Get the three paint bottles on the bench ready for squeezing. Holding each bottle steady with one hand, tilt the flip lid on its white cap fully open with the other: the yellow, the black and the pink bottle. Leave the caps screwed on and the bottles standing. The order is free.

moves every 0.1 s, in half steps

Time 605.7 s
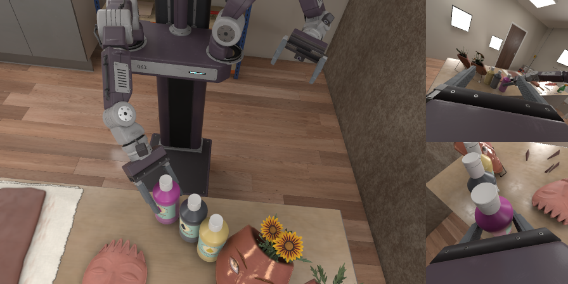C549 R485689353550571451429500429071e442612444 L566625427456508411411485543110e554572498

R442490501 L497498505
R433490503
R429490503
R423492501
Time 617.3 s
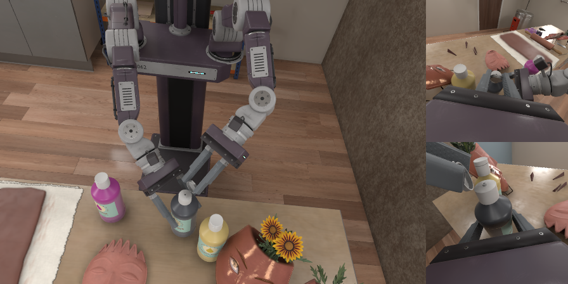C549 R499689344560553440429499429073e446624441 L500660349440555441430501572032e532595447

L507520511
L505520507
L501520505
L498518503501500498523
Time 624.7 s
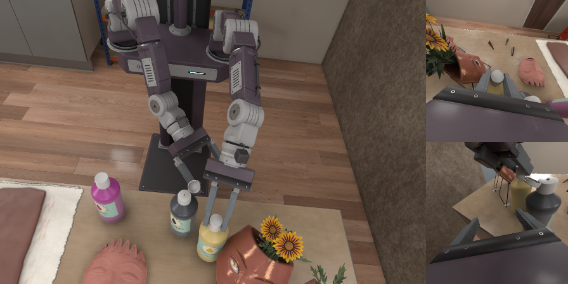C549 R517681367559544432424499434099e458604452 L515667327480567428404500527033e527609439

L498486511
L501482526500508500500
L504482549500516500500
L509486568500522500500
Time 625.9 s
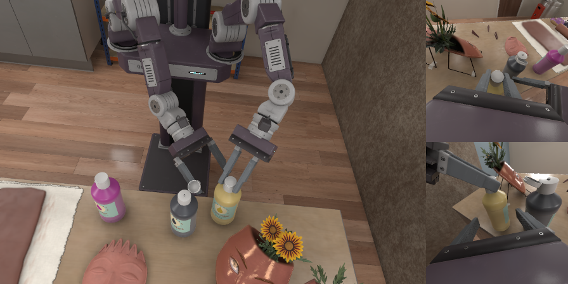C549 R517681367559544432425499434099e458604452 L524666354457567439419500558033e538592451

L499506506500502500500
L498498503
hold
hold
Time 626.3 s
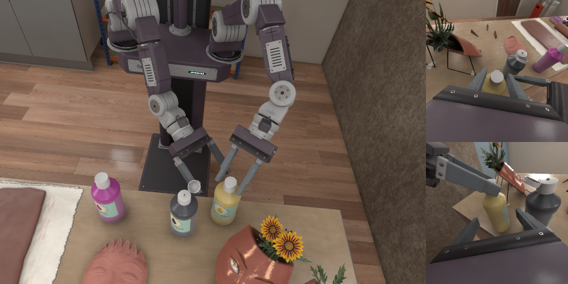C549 R517681367559544432424499434099e458604452 L524667355456567440419500559054e539592451

hold
hold
hold
R518512481 L502484508505496496500
R538526459501500498500 L505472515508494493500
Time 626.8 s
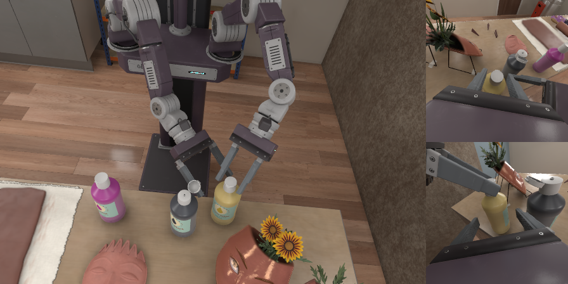C549 R519683364559544432425500434099e459606452 L524665356458569441418500558054e538591452

R543530453 L509464517511492493500
R538524459 L509466517511492493500
R527518469 L507464516511492493500
R519512479 L504468516511494493500
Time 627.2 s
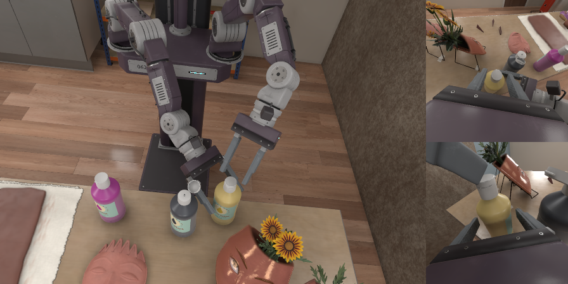C549 R527688355559544432425500434099e463619448 L526658358465575444415500553054e536587456

R509504489 L502478513
R502500497
L499498502
R499498502500500500460
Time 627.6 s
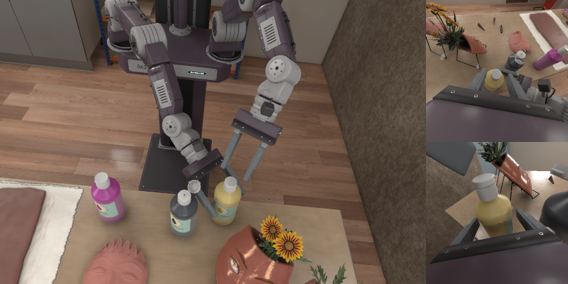C549 R528689354559544432425500434099e463623447 L527657359467577445415500552054e536586456

R498498503500500500460
R498498503500500500460
R498496503500500500460
R498496503500500500460
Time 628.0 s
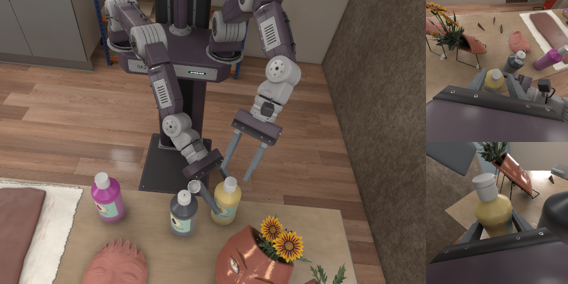C549 R528689354559544432425500434071e463623447 L527657359466577445415500552054e536586456

R498496503498500499490
R498496503498500499490
R498496503500500500490
hold
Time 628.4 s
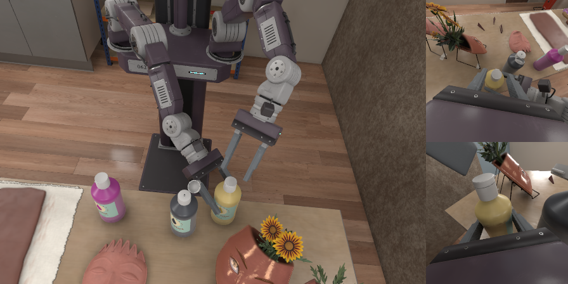C549 R528689354559544432425500434071e463623447 L527657359466577445415500552054e536586456

hold
hold
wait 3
R499494506
hold
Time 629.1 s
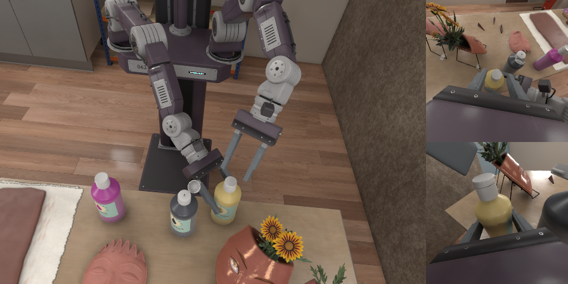C549 R528689354559544432424500434071e463622447 L527657359466577445415500552054e536586456

R499492506
hold
hold
L490512494
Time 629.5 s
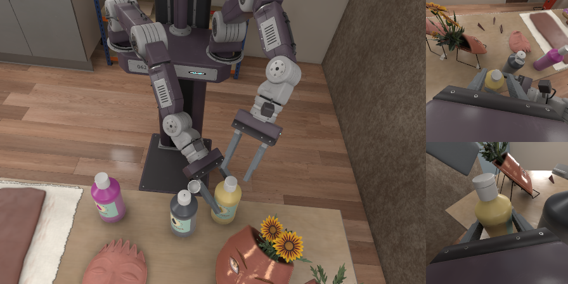C549 R528689355559544432425500434071e463622448 L527657359466577445415500552054e536586456

L481526484500498500500
L481528482
L486520487
L494510494
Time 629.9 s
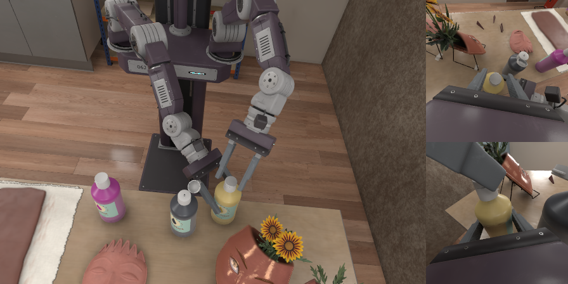C549 R528689354559544432425500434071e463622448 L524663355467577445414500552054e535589453

hold
hold
L497496505498500499460
L496496502498500499460
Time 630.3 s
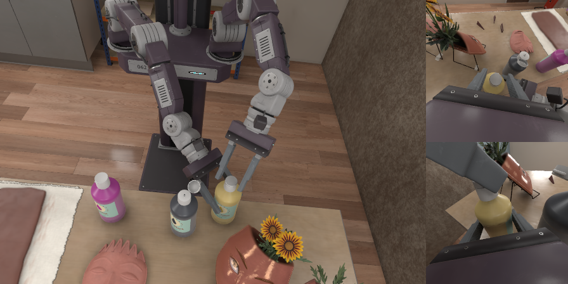C549 R528688354559544432425500434071e463622448 L524663355467577445414500552054e535589452

L496496502500500500460
L498498503500500500460
L497498505500500500490
L497496505500500500490
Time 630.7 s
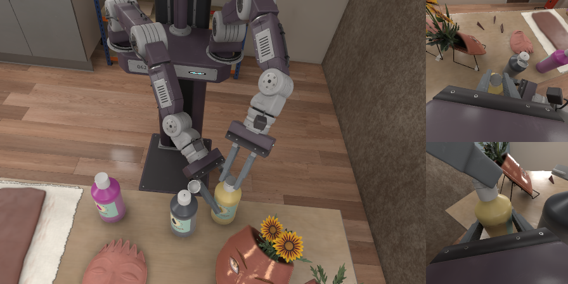C549 R528689354559544432425500434071e463622448 L524663355467577445414500551030e535589452

L497496505497500501490
L494494506486502508500
L496490507475502515500
L499488509470500520500
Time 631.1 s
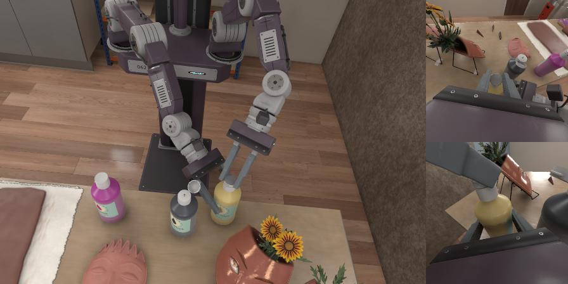C549 R528688354559544432425499434071e463622448 L524662355462567436414501552030e536588454

L501488510470500520500
L501488510481500512500
L503488511493500505507
L502488513
